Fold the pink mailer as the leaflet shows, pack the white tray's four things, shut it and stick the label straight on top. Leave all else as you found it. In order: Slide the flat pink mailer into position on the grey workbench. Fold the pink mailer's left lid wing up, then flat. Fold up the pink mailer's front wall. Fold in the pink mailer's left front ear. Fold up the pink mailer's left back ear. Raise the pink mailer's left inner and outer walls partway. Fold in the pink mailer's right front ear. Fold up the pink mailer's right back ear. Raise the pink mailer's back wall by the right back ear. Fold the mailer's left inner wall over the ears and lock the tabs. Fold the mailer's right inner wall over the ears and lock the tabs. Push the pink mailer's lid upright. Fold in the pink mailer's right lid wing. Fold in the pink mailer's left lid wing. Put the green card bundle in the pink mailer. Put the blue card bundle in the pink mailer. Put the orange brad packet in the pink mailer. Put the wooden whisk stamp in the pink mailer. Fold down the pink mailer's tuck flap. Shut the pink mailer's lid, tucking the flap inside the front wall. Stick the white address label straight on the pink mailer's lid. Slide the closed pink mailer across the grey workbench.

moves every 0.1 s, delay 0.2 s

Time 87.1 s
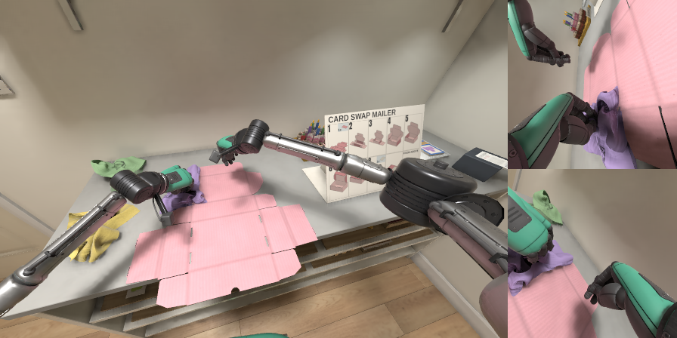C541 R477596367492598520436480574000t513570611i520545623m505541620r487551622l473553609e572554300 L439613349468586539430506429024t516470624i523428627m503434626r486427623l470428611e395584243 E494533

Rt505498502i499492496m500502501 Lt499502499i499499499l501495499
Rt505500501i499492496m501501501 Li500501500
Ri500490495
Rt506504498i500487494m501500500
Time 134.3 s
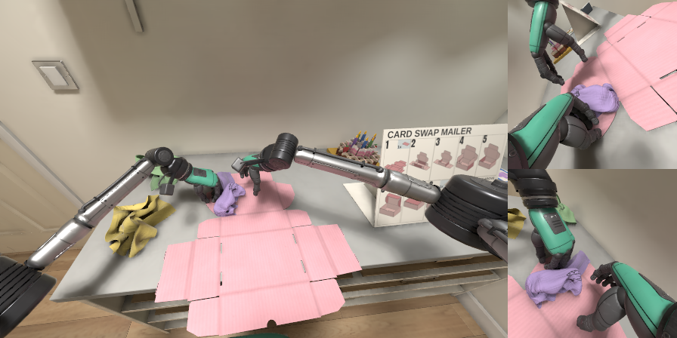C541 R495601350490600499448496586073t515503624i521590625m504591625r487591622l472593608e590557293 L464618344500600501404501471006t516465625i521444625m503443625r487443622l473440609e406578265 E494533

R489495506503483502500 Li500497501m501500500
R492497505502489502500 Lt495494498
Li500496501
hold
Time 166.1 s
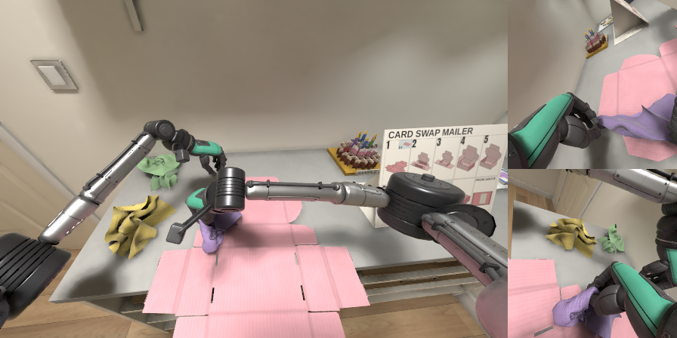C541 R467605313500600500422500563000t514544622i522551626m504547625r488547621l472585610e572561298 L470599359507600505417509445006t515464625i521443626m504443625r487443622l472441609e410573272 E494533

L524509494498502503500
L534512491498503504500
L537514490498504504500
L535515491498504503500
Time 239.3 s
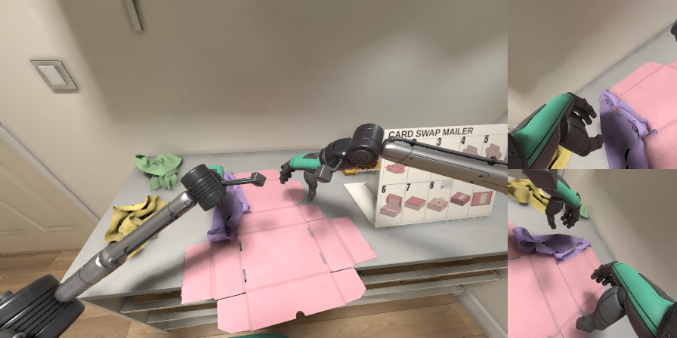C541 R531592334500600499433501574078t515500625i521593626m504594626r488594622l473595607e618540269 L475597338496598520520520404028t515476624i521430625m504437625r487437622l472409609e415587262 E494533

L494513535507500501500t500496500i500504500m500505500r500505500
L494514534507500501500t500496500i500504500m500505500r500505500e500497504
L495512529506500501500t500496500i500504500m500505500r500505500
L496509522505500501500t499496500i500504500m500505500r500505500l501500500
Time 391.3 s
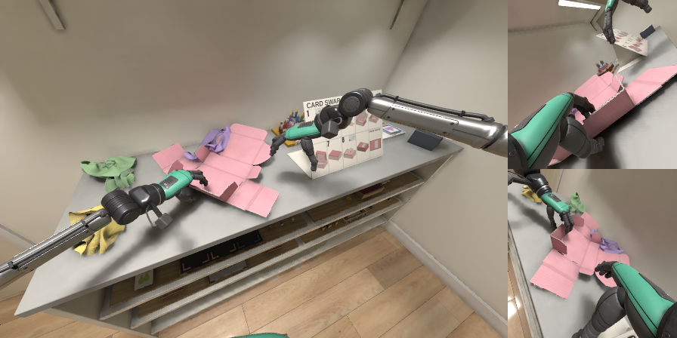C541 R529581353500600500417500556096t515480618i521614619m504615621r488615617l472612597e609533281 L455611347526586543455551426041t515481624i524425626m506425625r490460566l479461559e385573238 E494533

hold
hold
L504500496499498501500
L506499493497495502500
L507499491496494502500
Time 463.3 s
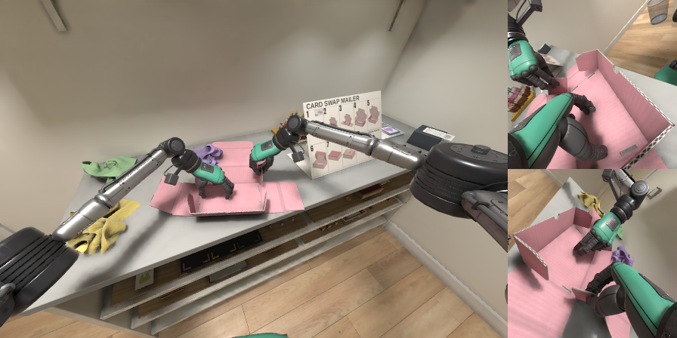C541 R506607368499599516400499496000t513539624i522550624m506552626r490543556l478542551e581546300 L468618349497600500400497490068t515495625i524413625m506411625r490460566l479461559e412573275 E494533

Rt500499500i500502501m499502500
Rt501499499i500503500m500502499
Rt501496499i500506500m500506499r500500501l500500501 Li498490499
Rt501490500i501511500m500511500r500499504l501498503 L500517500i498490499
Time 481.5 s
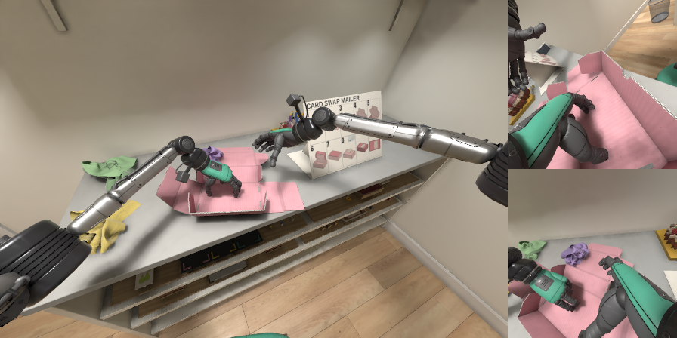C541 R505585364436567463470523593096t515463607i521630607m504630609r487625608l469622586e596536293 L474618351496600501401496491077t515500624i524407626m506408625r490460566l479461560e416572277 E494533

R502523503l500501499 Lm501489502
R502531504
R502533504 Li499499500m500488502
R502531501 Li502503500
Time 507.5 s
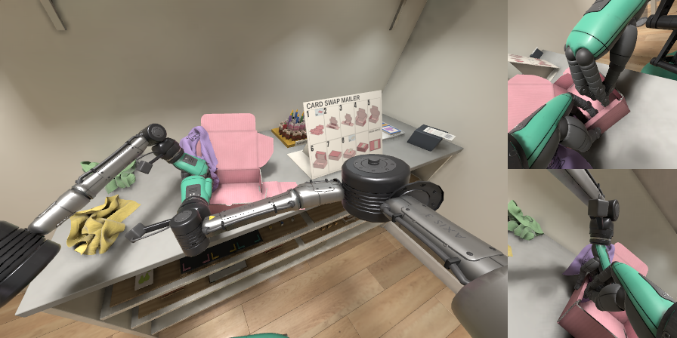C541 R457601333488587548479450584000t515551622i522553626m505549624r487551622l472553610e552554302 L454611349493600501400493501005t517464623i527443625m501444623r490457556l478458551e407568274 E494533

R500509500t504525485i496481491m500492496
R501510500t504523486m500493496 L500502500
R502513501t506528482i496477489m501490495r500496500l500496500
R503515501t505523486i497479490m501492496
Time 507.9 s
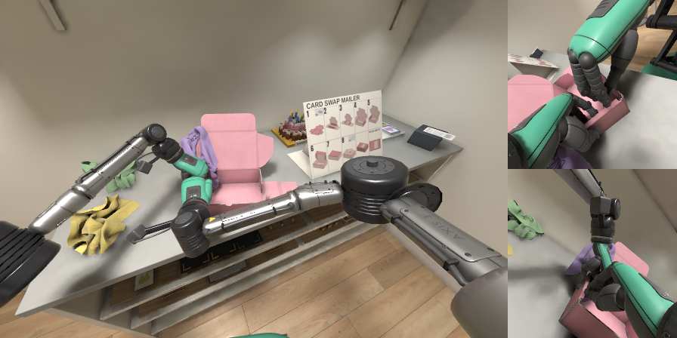C541 R457602333487586549479449583000t514551621i522552626m504549624r487551622l472553610e552556302 L454611349493600501400493501005t517464623i527443625m501444623r490457556l478458551e407568274 E494533

R503518502t504518490i497482492m501493497e499503500
R502519503t503513494i497484494m500495498
R503521503t502508497i498487495m500496499
Rt502503499i498489496m500498499
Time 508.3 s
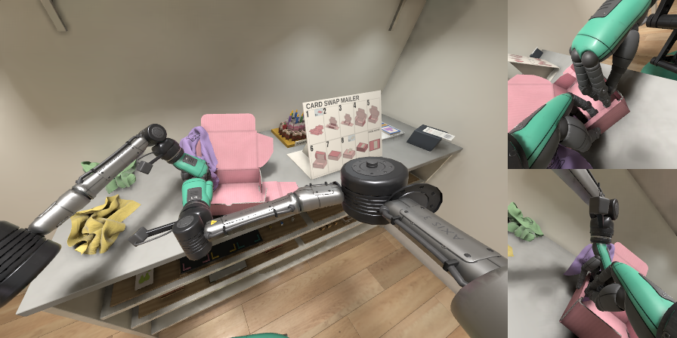C541 R457602333485585550479448583000t514551621i522554627m504549624r487547622l472549610e552555303 L454611349493600501400493501005t517463623i527444625m501444623r490457556l478458551e407568275 E494533

Rt502500500i499491497m501499500
hold
hold
Lt504464482i493517493m504514493
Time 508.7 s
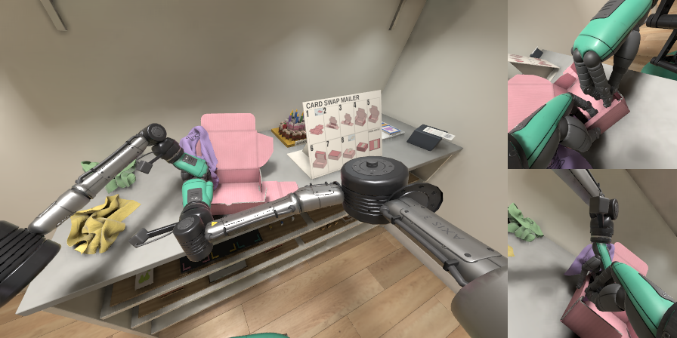C541 R457603333485585551479447582000t515548623i522554627m504547625r487547622l472549610e552556303 L454611349493600501400493501005t517463623i527444625m501444623r490457556l478458551e407568275 E494533

Lt502471487i494513495m505511495
Lt502476491i496511496m505509497
Lt502479492i498511496m503507497
Lt502481493i498510496m500507497
Lt501482494i498510497m500506498
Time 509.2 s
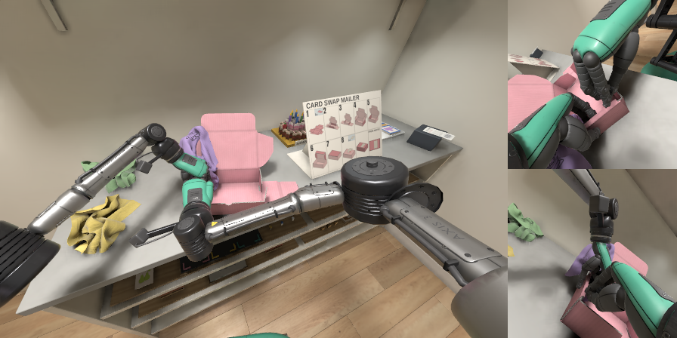C541 R457603333485585551480447582000t515548623i522554627m504547625r487547622l472549610e552556303 L454611349493600501400493501005t516463623i524442625m506444624r490457556l478458551e407568275 E494533

Lt501484495i499509497
Lt501484495i499508497m500505498
Lt501485495
hold
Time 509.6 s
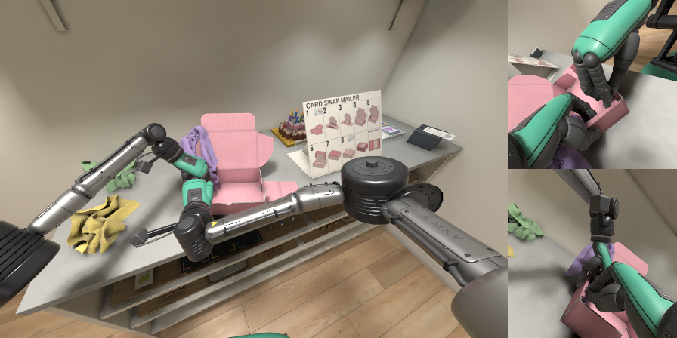C541 R457603333485585551480447582000t515548623i522554627m504547625r487547622l472549610e552556303 L454611349493600501400493501006t515464624i524443626m506444624r490457556l478458551e407568275 E494533

hold
hold
hold
hold
Lt501486496i499507498m500504498
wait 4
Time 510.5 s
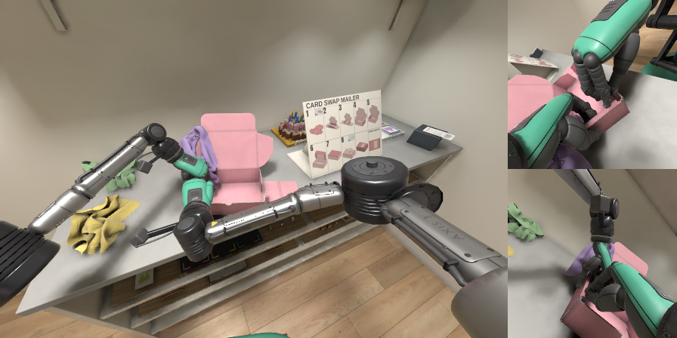C541 R457603333485585551479447582000t515548623i522554627m504547625r487547622l472549610e552556303 L454610349492600501400492500006t515465624i524443626m506444624r490457556l478458551e407568275 E494533

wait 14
R502508505
R502497505 Lt501490497i499504498m500502499r500500501l500500501
R503486505498500498500 Lt500501499i500496499m500494500r500501504l501502503
R505475502t501498501i499496499m500502501r500502500l500501500e506485503 Lt499511500i500489500m500487501r500502508l501503505
R514471497m500502500r500504500l500504500e515482503 Lt499513500i500488500m500486501r500501505l500501504
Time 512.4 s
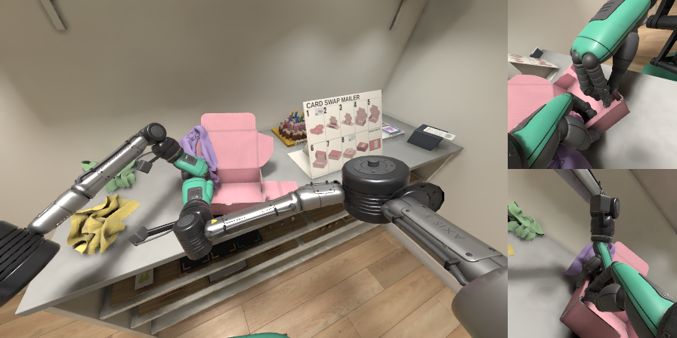C541 R458601333487586549479449584000t514547623i522552626m504547625r487547622l472549610e553554302 L454610348493600500400493501007t516465624i524442625m507443624r490457557l478458552e407568274 E494533

R523472493t501499500e523484502 Lt499512500i500490500m500490501l500500503
R525478493t501500500i499495498e525488501 Lt500505500i499493500m500496500r500500502l500500502
R521482495t501502500i499493498m500501500 Lt500501500
R512490497t501504499i499491497m500500499 Lr500500502l500500502
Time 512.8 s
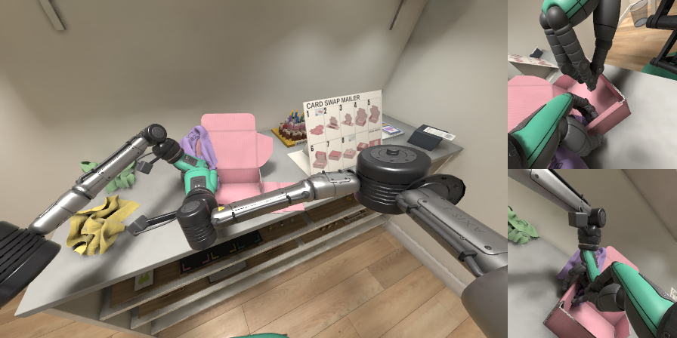C541 R464590332487586549478449583000t515548623i522554627m504548624r487551622l472552610e561548304 L454611348493600500400493501035t515478624i524428625m507428625r490459563l478460557e407568274 E494533

Rt501504498 Li500502500m500501500l501500502
Rt501502499i498492497m500499500 Li500503500r500501501
Rt501505498i498491496 Lr500501501
Rt502507497i498490496m500498499 Li500502500
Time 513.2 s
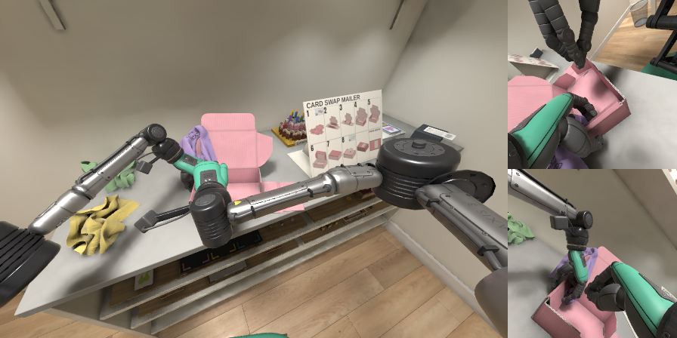C541 R468586331487586549478450584000t515549622i522554627m504549624r487551622l472553610e564547303 L454611348493600500400493501036t515478624i523426625m507428625r490459565l479461559e407568273 E494533

Rt502508497i499489496
Rt502510496i498488496 L500501499i500502500
Rt502511495i498487495 L501500498
Rt502509496i498488495
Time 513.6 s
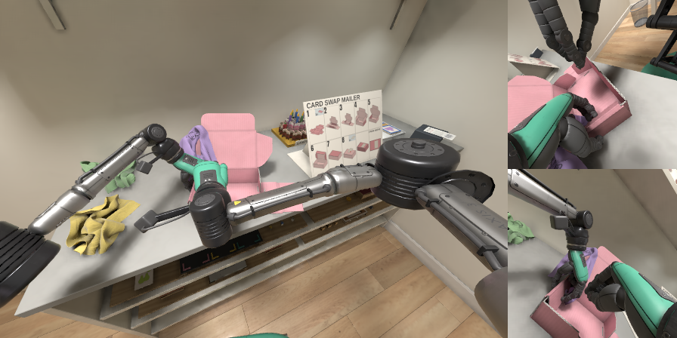C541 R468587331487586549478450584000t514549622i522554627m504548624r487551622l472553610e564547303 L454611348493600500400493501034t515478624i524428626m507429625r490460566l479461560e407568273 E494533

hold
Rt503511495i498487495m501497498
Rt503514494i498486494m501496498
Rt503515493i498485494
Rt503516492i498484493
Li501500499
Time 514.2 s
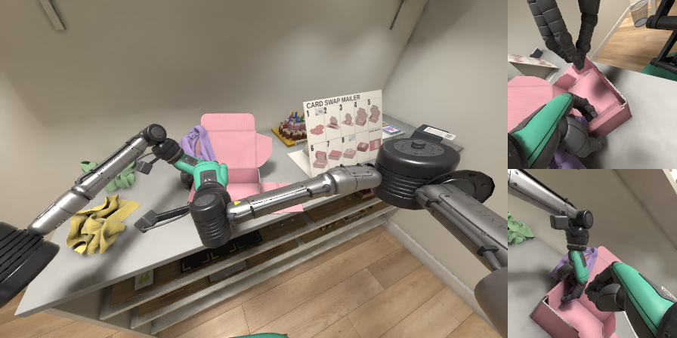C541 R468587331487586549478450584000t515550622i522554626m504549624r487551622l472553610e564547303 L455611348493600500400493501034t515478624i523429626m507429625r490460566l479461560e407568273 E494533

Rt503516492
Rt503518491i498483493m500495497
Rt504519490i498482493m500494497
Rt503518491i496484493
Rt502510495i494493497m501496498 Li500500501
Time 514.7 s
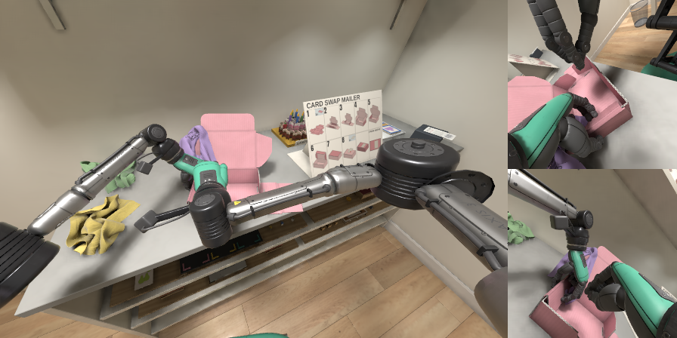C541 R468587331487586549478450584000t515552621i525549625m504549624r487551622l472553610e564547303 L455611348493600500400493501034t515478624i524429625m507429625r490460566l479461560e407568273 E494533

Rt500495502i495502500m501501500
Rt502510495i495494497m501497498
Rt504515492i497487494m501495497 Li499501500
Rt505521487i497483491m501492496
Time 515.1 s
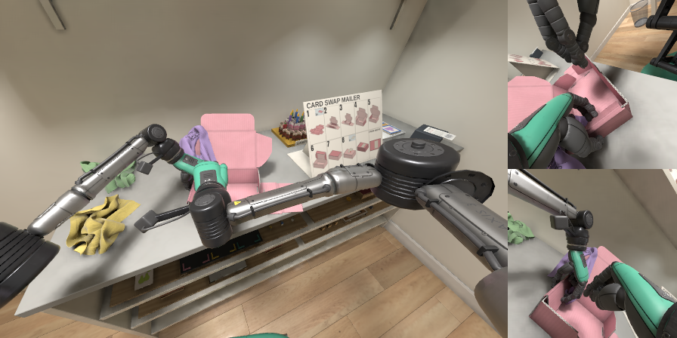C541 R468587331487586549478450584000t514555620i522549625m504549624r487551622l472553610e564547303 L455611348493600500400493501034t515478624i524429626m507429625r490460566l479461560e407568273 E494533

Rt505518489i497484492m501493496
hold
Rt505520487i497485492m501493496
Rt505521486i496484492m501492496
Rt505522485i496483491
Rt505523485i497482491
Rt505522486i497482491
Rt505521486i497483491
Rt504518489i497484492m500493496
Rt504518488
Rt505519488
hold
Rt505519488i497484492
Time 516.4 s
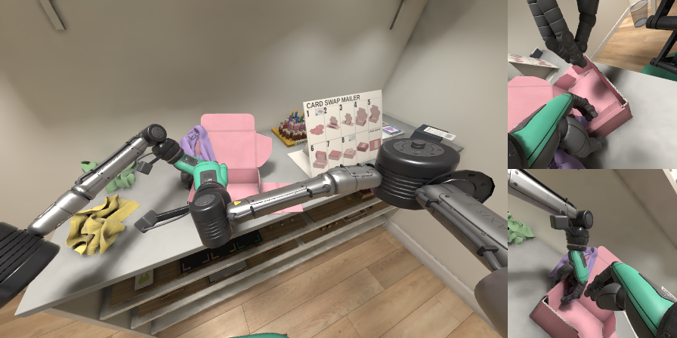C541 R468587331487586549478450584000t514557619i522548624m504548624r487551622l472553610e564547303 L455611348493600500400493501034t515478624i524429626m507429625r490460566l479461560e407568273 E494533

hold
Ri497484492
Rm501493496
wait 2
Rt505520487m500492496
Ri497483491
Rt505517490i497485493m501493497
Rt505511494i498489495m502496498
Rt505510495i498490496
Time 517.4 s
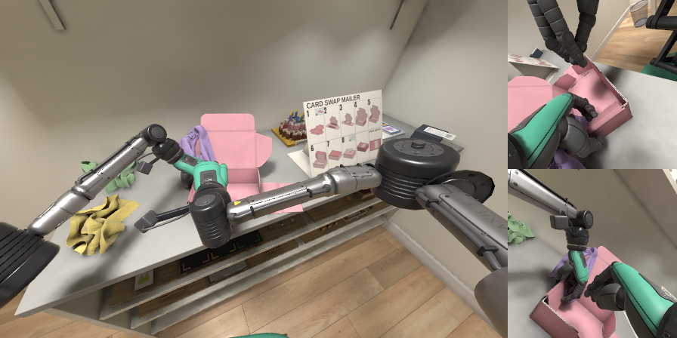C541 R468587331487586549478450584000t513558619i521547624m502547624r487551622l472553610e564547303 L455611348493600500400493501034t515478624i524429626m507429625r490460566l479461560e407568273 E494533

Rt504509495i498490495m501496498
hold
R501501502500498500500
R505505507499490501500t505514492i498487494m502495497
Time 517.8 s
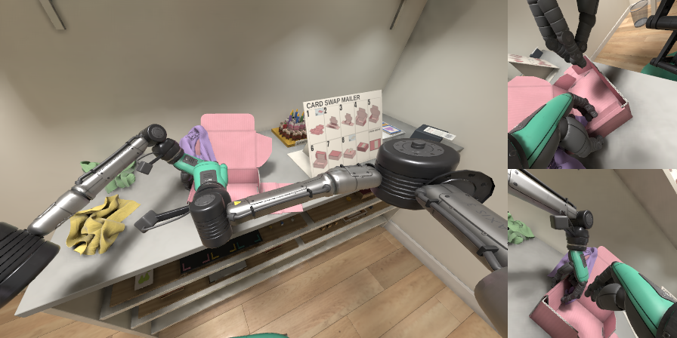C541 R468587331487586549478450584000t513557619i521548624m503548624r487551622l472553610e564547303 L455611348493600500400493501034t515478624i524429626m507429625r490460566l479461560e407568273 E494533

R509508513499483503500t505516491i498486494m502494497 Li500501499
R511509515499480504500t505516490i498486493m501494496
R511510516499480504500t504513493i498487494m501495497e540495488
R511510516499480504500t504511494i498488494e536494487
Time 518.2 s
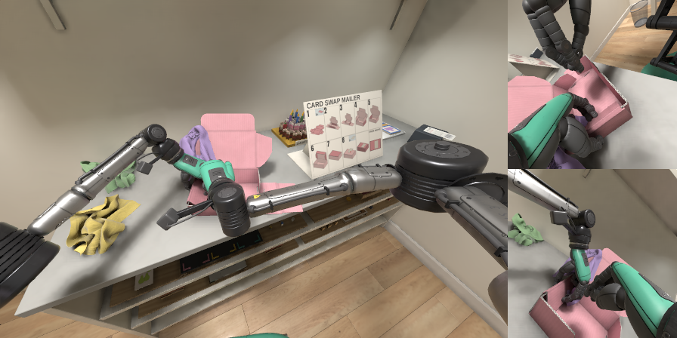C541 R471590335475586544464450579000t513557619i521548625m504548624r487551622l472553610e576546301 L455611348493600500400493501034t515478624i524429625m507429625r490460566l479461560e407568273 E494533

R510510516499480504500t506514492i500486493m502494497
R510509516498479504500t507516490i501484492m502492495 Li501500501
R511510516498479504500t507519488i500483492
R511510517499480505500t506521486i499483491m501491495 Lt500499500
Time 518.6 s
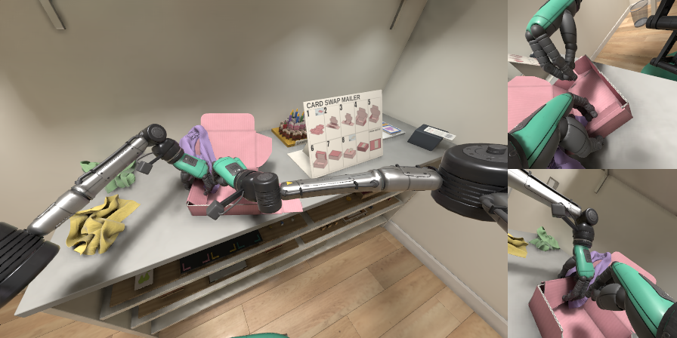C541 R474594341460585533446449567000t513558619i520547624m504549624r487551622l472553610e589544296 L455611348493600500400493501035t515478624i524429625m507429625r490460566l479461560e407568273 E494533

R510510516499480505500i498483491 Li500501500
R510510517499479504500t506516490i498486493m502493497
R510510517499480504500t506515491m502494497 Li499501500
R510510517498480504500t506514492i498488494 Lt501498500
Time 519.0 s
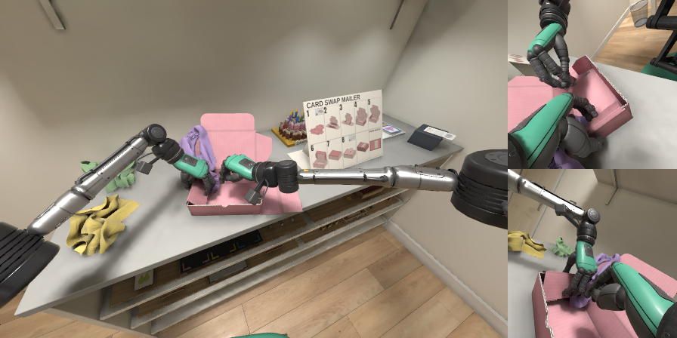C541 R478598348447583518432446550000t513558618i521546623m502548624r487551622l472553610e592545294 L455611348493600500400493501035t515478624i524429626m507429625r490460566l479461560e407568273 E494533

R509509514498482503500
R505504508499489502500t505513493i498489495m502495497
Rt505512493
R500500500
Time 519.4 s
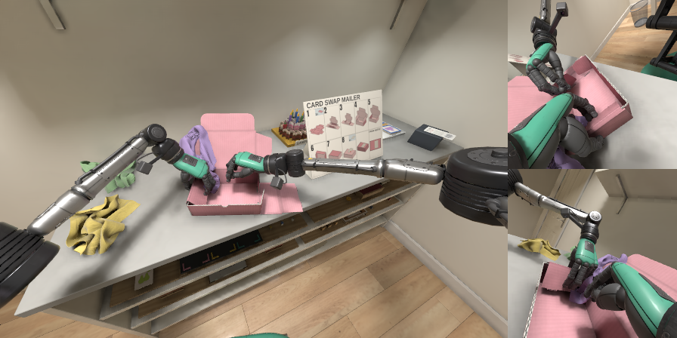C541 R481601353441581503425444534000t513558618i521547624m503548624r487551622l472553610e588546296 L455611348493600500400493501034t515478624i524429626m507429625r490460566l479461560e407568273 E494533

Rt506514492i500486493m502493496
Rt507516490i500485493m502492496
Rt506517489i499485492 Lt500498500
Li500500499
R500499499t505516490i498486493
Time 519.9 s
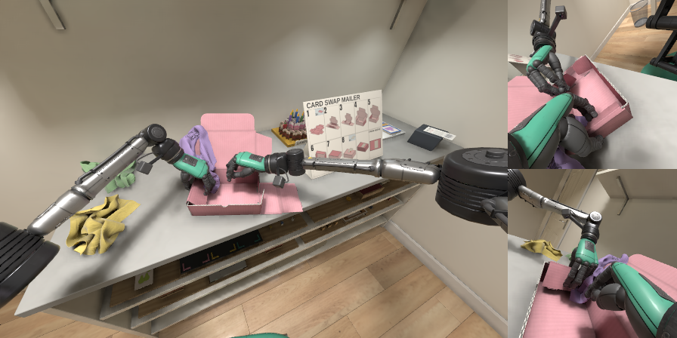C541 R481601353441581503425443534000t514559618i521546624m504548624r487551622l472553610e588546296 L455611348493600500400493501034t515478625i524429626m507429625r490460566l479461560e407568273 E494533

Rt505518488i497486492m501492495
R500499499t505518489i497486493
Rt505517490
Rt506516490i498487493m502493496
Rt505510494i498490495m502495497
Rt505511494i498489495 Li500501500
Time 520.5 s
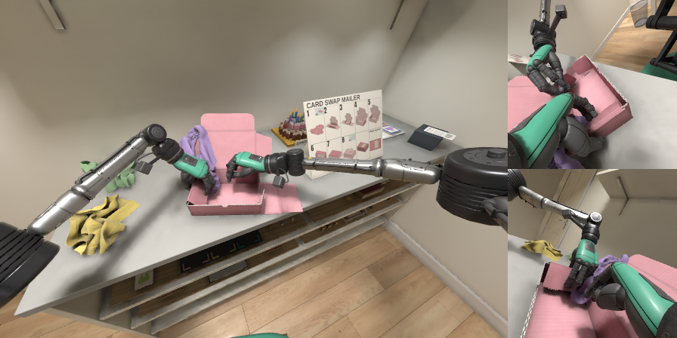C541 R481601352441581503425443534000t513559618i521546624m503548624r487551622l472553610e588546296 L455611348493600500400493501034t515478625i524428625m507429625r490460566l479461560e407568273 E494533

Rt506517489i499485493m501492496 Lt500498499i500501501m499500500
Rt507519487i499484491m502491495
Rt506514491i499486493m502493496
Rt506516490i498486493m501492496
Rt506521485i498483491m500490495 Lt500499500m501499500
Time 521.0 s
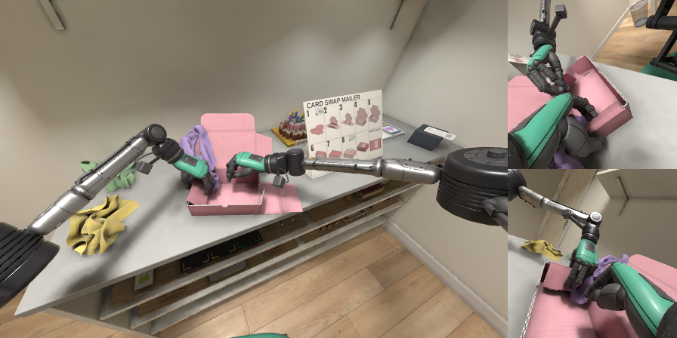C541 R481601353441581503425443534000t514560617i521545623m505549624r487551622l472553610e588546296 L455611348493600500400493501034t515478624i524429626m506429625r490460566l479461560e407568273 E494533

Rt506518488i498485491m501491495 L499500498500501499500t499500500i500499500
Rt505510494i498490495m502494497 L498501497t499500500
Rt506511494i499490495 L498501497500501499500t501500500
Rt506516489i498487493m502492495 Lt501501500
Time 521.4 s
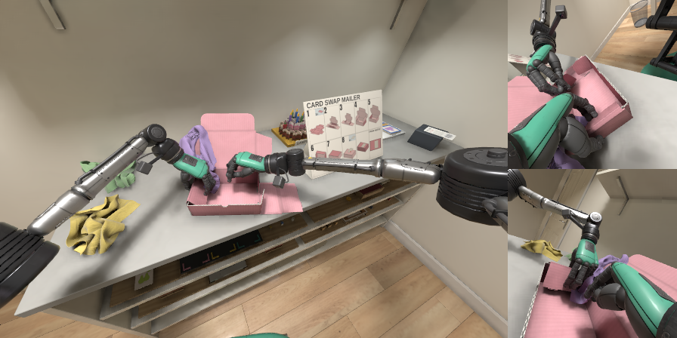C541 R481601353441581503425443534000t513561617i521544622m503548624r487551622l472553610e588546296 L454611347494600500400494501035t515478624i524428626m507428625r490460566l479461560e407568273 E494533

Rt505514491i498487493m501493496
Rt506516489i498485492m501491495
Rt506519487i498484492m501490495 Li500500499
Rt506515490i498487493m502492496 L499501499500500499500t500496500i500502499m500505500
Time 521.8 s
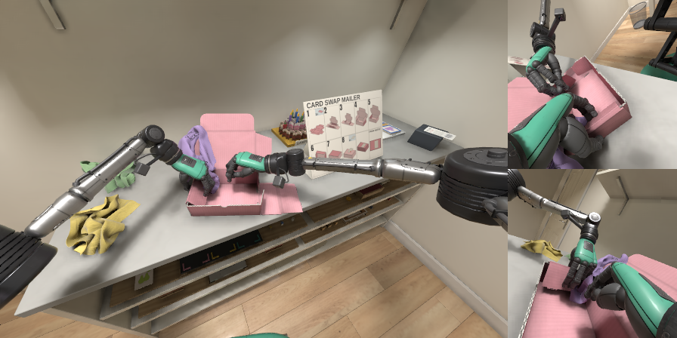C541 R481601353441581503425443534000t513561617i521544623m503549624r487551622l472553610e588546296 L454611347494600500400494502036t515479624i524427626m507428625r490460566l479461560e406568272 E494533

Rt506509495i498491495m502495497 L497502498500500497500i500501500
Rt506507497i499491496m502495498 L496503498500500496500t500496500i500499500m500499500
Rt505512493i498490495m502494497 L495503498500500496500t500492499i500504500m499504499r500500499l500500499
Rt504509494i496492496 L496502499r500500498
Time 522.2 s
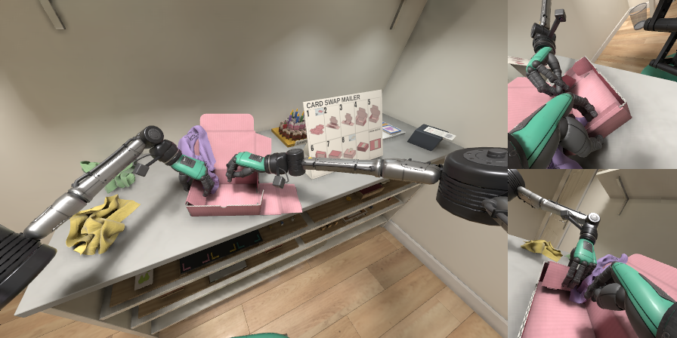C541 R481601353441581503425443534000t514561617i523543622m503548624r487551622l472553610e588546296 L454612347497600500400497502033t515477624i524428625m507430626r490460566l479461560e406569271 E494533

Rt504504498i498493497m501496498 Lm500505499l500500498
Rt504508495i497491495m501494497 L499502500t501493498i499504499m500506498r500500498
Rt503509495 Lt501491498i499505499l500500498
Rt503508496i496492496m501495497 Lt501490498i499505499m500506498r500500498
